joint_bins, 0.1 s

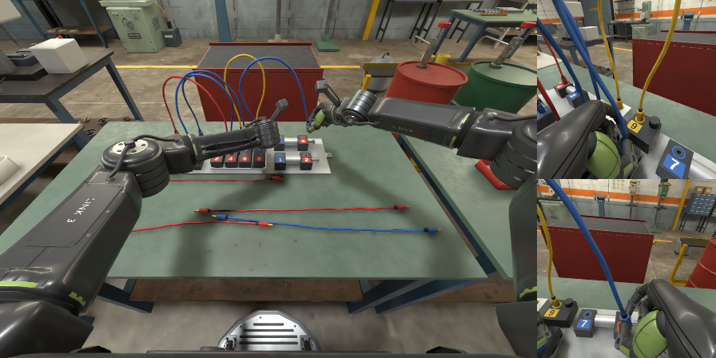R joints 96 36 -106 79 -116 34 -93, 681 -135 132, 20 50 -84, 96 -26 7, 3, tips 19 33 107, 19 58 108, 7 45 62, -10 44 55, -22 42 50. L joints 81 7 -96 63 32 -74 136, 693 29 67, 49 -27 -83, -57 -82 -7, 0, tips 19 -38 105, 21 -57 107, 6 -43 67, -9 -41 58, -21 -39 53. Torso joints 410. Base. Head 0 49. Camera 101 -1 526, 66 0 -75, 0 -100 0

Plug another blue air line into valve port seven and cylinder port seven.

128 128 128 129 127 128 129 0 128 128 128 128 128 128 128 128 128 128 128 128 128 128 128 129 129 129 134 128 124 129 34 128 129 128 127 127 128 128 128 130 128 129 129 128 128 128 128 128 128 128 128 128
